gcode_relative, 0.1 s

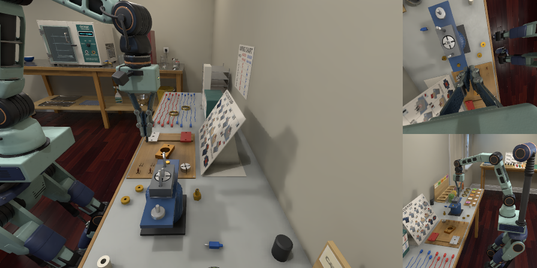R 497 -98 261, 0 0 -100, -100 0 0, 3. Base. Camera 631 -600 514, 6 88 -47, 100 -5 3

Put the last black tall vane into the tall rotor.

G91 G1 X10.9 Y-21.5 Z4.8 A0.0 B0.0 C0.0 S0.0
